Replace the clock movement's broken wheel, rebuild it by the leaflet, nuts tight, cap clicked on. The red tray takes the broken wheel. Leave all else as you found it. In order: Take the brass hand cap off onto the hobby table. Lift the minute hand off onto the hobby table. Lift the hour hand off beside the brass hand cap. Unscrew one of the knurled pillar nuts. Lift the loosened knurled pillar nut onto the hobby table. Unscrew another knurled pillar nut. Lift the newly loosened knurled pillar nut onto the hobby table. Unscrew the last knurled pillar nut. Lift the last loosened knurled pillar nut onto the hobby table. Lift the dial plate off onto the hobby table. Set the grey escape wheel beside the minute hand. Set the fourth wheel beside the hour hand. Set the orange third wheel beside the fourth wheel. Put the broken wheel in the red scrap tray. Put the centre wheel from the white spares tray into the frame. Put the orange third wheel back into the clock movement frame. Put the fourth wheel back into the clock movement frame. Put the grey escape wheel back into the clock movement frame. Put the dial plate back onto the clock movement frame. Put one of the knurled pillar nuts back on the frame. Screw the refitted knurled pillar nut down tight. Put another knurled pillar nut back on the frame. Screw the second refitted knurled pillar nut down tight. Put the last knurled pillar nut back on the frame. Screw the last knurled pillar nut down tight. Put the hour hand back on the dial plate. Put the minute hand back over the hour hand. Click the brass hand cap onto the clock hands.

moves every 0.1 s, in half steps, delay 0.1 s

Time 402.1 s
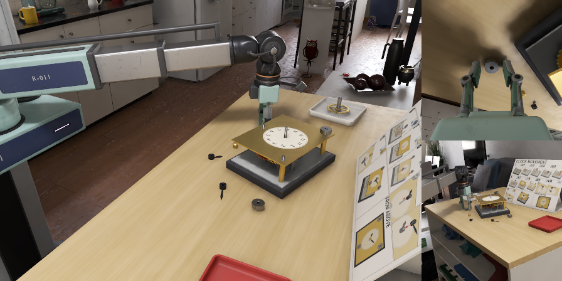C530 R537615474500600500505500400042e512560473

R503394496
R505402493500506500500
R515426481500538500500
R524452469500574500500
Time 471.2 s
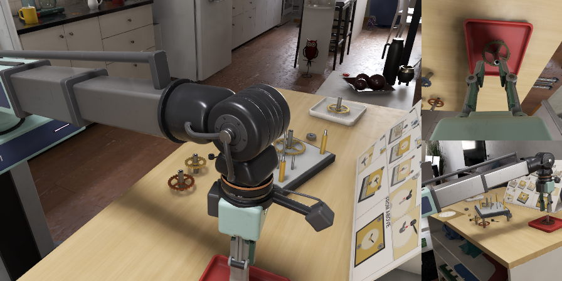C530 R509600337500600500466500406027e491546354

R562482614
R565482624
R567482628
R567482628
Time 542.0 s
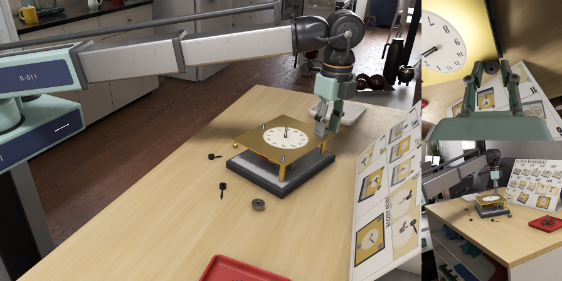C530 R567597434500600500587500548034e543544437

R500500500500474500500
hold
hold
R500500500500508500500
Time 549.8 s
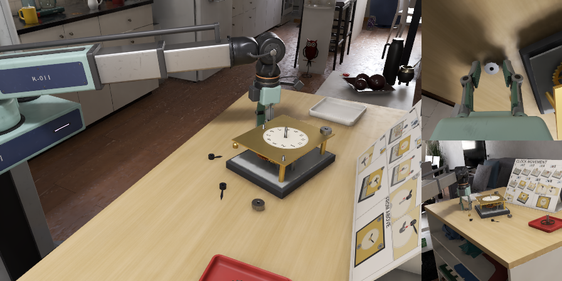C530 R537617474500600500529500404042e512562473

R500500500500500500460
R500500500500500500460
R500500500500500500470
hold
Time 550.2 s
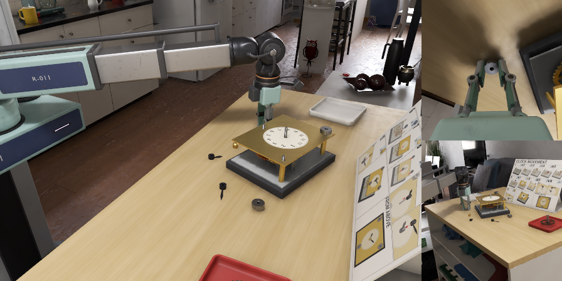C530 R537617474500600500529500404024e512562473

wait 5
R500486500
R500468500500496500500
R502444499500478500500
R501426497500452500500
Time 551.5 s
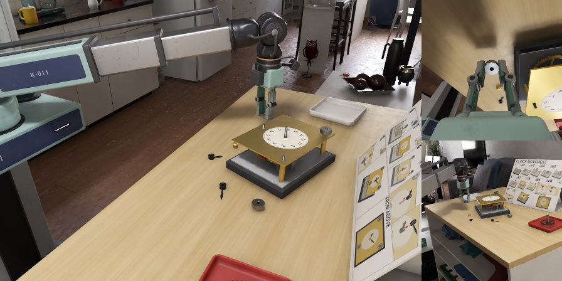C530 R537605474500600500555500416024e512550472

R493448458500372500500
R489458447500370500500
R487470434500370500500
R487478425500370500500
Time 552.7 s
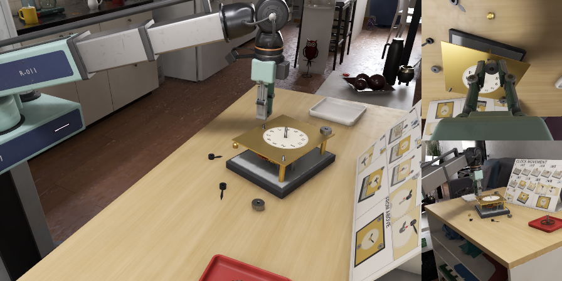C530 R531590444500600500544500590024e507539447

hold
hold
hold
hold
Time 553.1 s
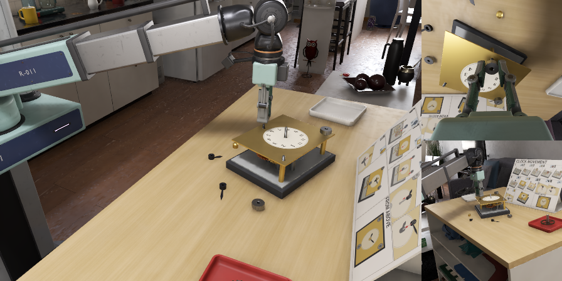C530 R531591443500600500533500594024e506540445

R501508502
R501514502
R503520501
R500522500
R500520500
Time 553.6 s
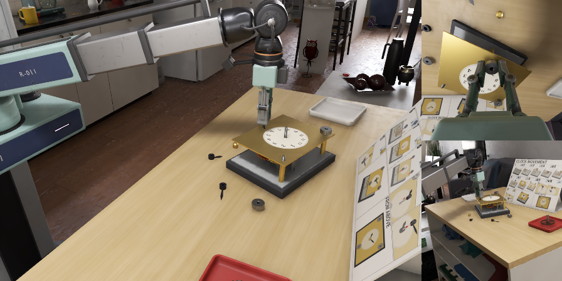C530 R531593443500600500533500594024e507541446

R500518500
hold
hold
hold
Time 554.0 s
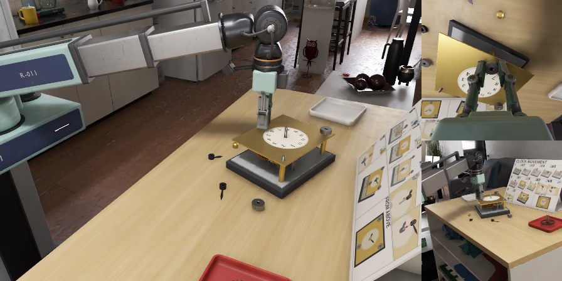C530 R531596443500600500533500594024e507544446

hold
R500500500500550500500
R500500500500600500500
R500500500500640500500
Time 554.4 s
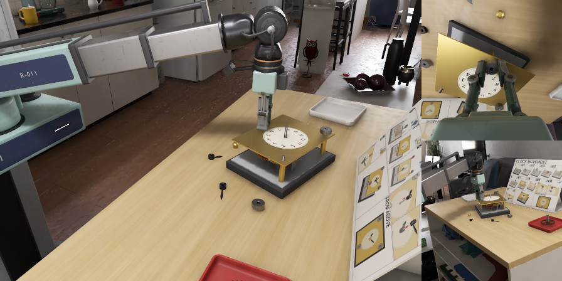C530 R531596443500600500538500593023e507544446

R500500500500654500500
R501500502500660500500
R501500502500662500500
R501500502500662500500
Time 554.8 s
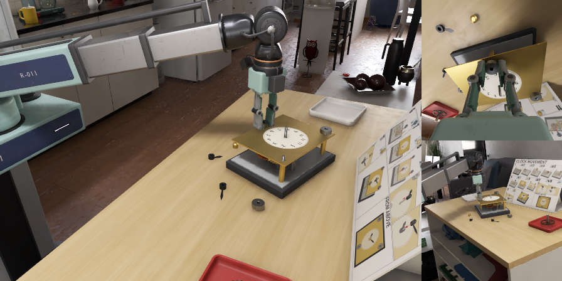C530 R531596443500600500593500537023e507544446

R501500502500662500500
R501500502500662500500
R501500502500664500500
R501500502500664500500
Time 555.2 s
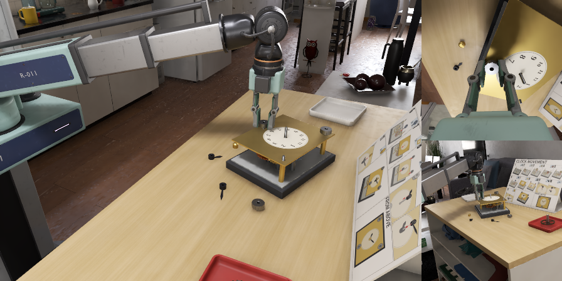C530 R531596443500600500592500461023e507544446

R501500502500664500500
R501500502500662500500
R501500502500662500500
R501500502500662500500
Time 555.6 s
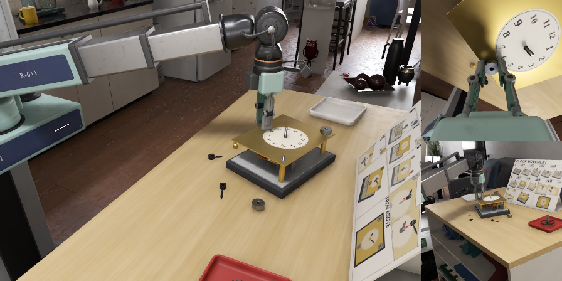C530 R531596443500600500515500401023e507544446

R501500502500664500500
R502500499500664500500
R502500499500662500500
R500500500500662500500
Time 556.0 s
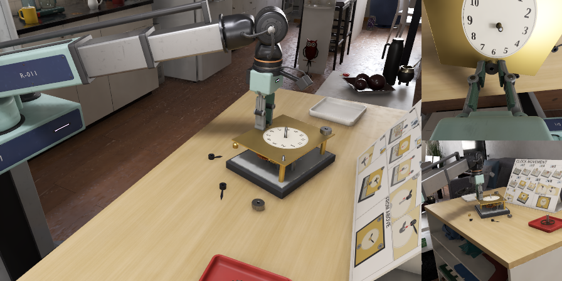C530 R531596443500600500432500426023e507544446

R500500500500662500500
R500500500500664500500
R500500500500664500500
R500500500500664500500
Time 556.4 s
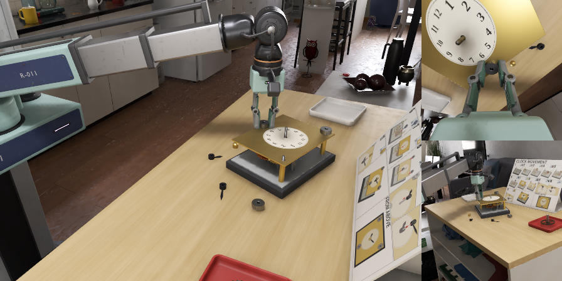C530 R531596443500600500400500495023e507544445

R500500500500662500500
R500500500500662500500
R500500500500656500511
R500500500500614500500
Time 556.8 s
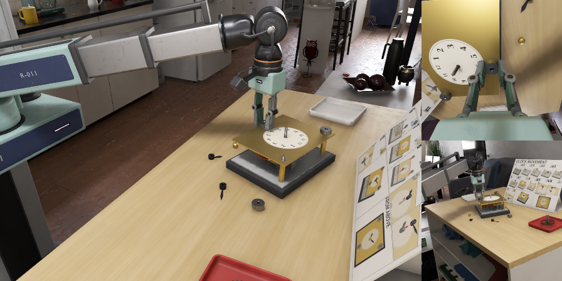C530 R531596443500600500443500582023e507544446

R500500500500566500500
hold
hold
hold
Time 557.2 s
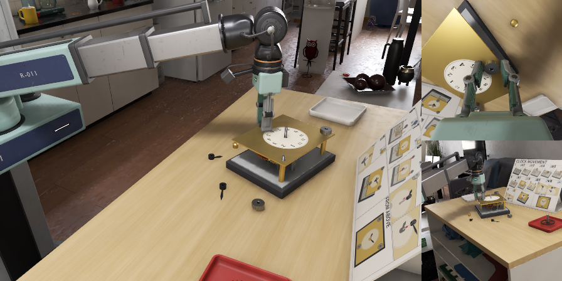C530 R531596443500600500488500599034e507544446

hold
hold
R500500500500450500500
R500500500500400500500
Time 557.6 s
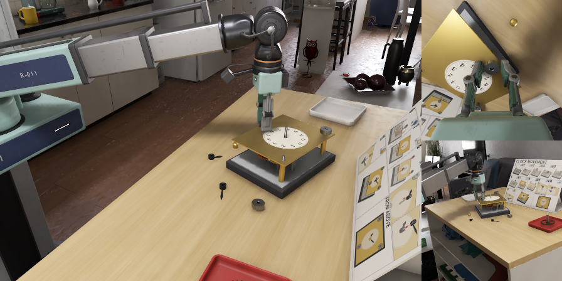C530 R531596443500600500489500599034e507544446

R500500500500360500500
R500500500500346500500
R500500500500340500500
R500500500500338500500
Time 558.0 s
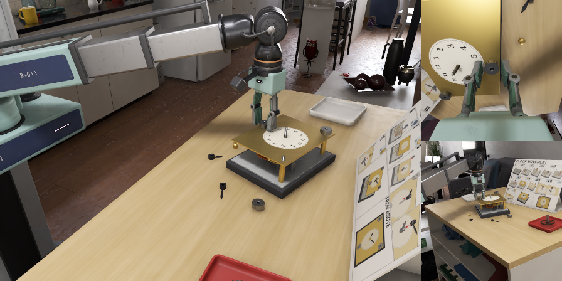C530 R531596443500600500426500567034e507544446

R500500500500338500500
R500500500500338500500
R500500500500336500500
R500500500500336500500
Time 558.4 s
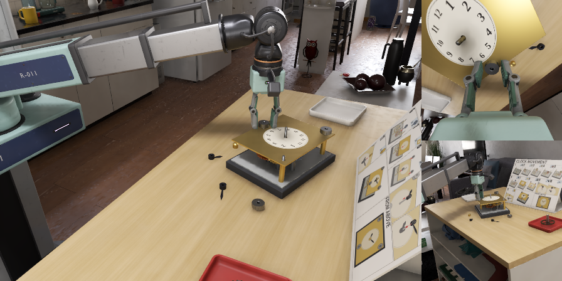C530 R531596443500600500401500484034e507544445

R500500500500336500500
R500500500500338500500
R500500500500338500500
R500500500500338500500
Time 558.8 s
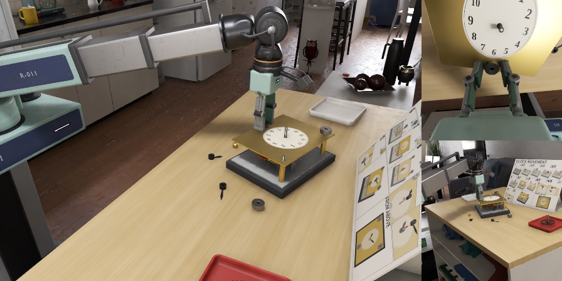C530 R531596443500600500451500413034e507544445

R500500500500338500500
R500500500500338500500
R500500500499338498500
R500500500499336498500
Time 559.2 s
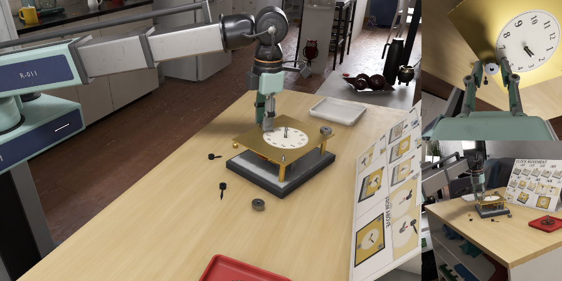C530 R531596443500600500538500407034e507544445

R500500500500336500500
R500500500500336500500
R500500500500338500500
R500500500500346500466
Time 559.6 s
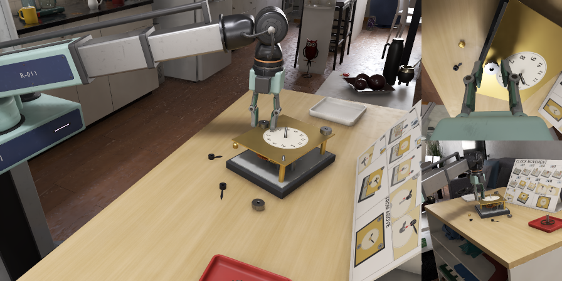C530 R531596443500600500596500472034e507544446

R500500500500388500500
R500500500500436500500
hold
R500500500500498500500
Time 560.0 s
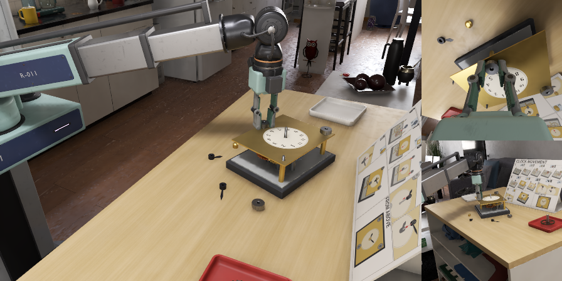C530 R531596443500600500595500530023e507544445

R500500500500546500500
R500500500500598500500
R500500500500636500500
R500500500500654500500
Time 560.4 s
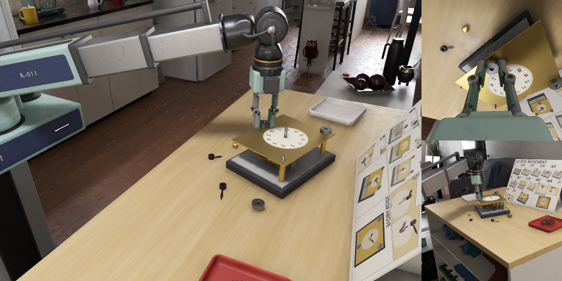C530 R531596443500600500600500502023e507544445

R500500500500658500500
R501500502500662500500
R501500502500662500500
R500500500500662500500
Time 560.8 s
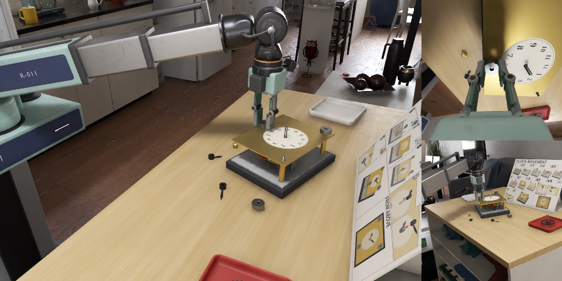C530 R531596443500600500566500424023e507544445

R500500500500662500500
R500500500500664500500
R500500500500664500500
R500500500500664500500
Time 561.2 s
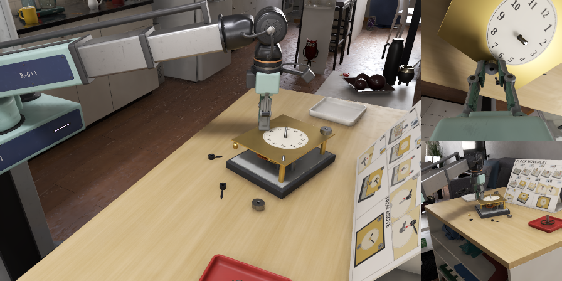C530 R531596443500600500482500402023e507544445

R500500500500662500500
R500500500500662500500
R500500500500662500500
R500500500500662500500
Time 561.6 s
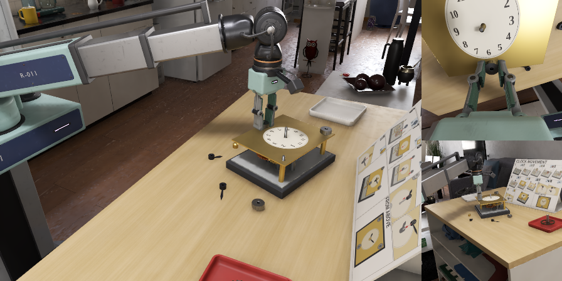C530 R531596443500600500412500453023e507544446

R500500500500664500500
R500500500500664500500
R500500500500664500500
R500500500500662500500
